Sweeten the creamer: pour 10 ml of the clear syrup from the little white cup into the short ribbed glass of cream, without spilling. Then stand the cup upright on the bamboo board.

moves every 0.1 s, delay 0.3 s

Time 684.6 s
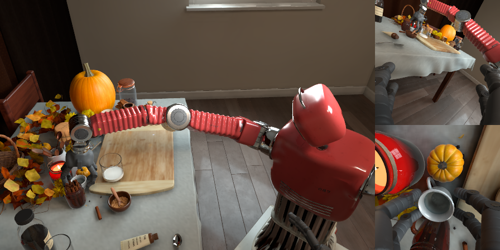C535 R398691436479598493593522528046t518469647i518531647m482530647r482468647e488640467 L566681368425507566559462571126t518574647i518426647m482426647r482574647e666735340

Ri500495500m500501500r500501500
Rt500501500i500499500m500499500
Rt500506499i500493498m500493498r500508498
Rt500510497i500487496m500486496r500515496
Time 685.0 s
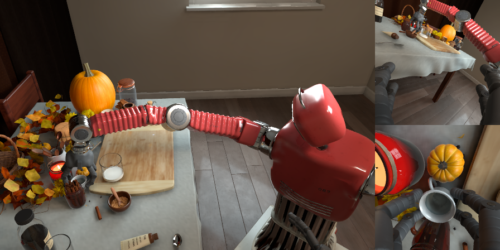C535 R398691436479598493593522528041t518469647i518527647m482528647r482471647e488640467 L566681368425507566559462571126t518574647i518426647m482426647r482574647e666735340

Rt500512497i500482495m500482495r500519495
Rt500506498i500488497m500488497r500512497
R501496500
R502492500
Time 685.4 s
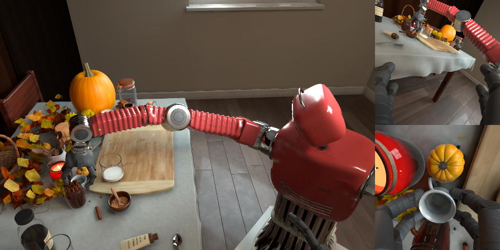C535 R398691436479598493593522528036t519473646i518525646m482526646r482473646e488640467 L566681368425507566559462571126t518574647i518426647m482426647r482574647e666735340

R502486501
R503481501
R504476501
R506471502t500508498i500486496m500486496r500514496
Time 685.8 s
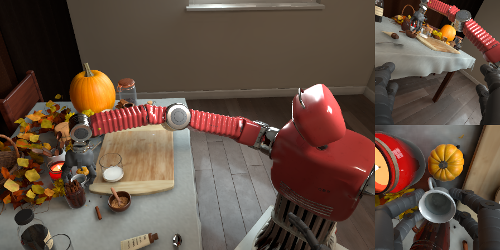C535 R399688436479598493593522528036t519473646i518525646m482525646r482473646e488640467 L566681368425507566559462571126t518574647i518426647m482426647r482574647e666735340

R508470503t500509498i500484495m500485495r500516495
R511474504m500484495r500517495
R512478504
R510484504
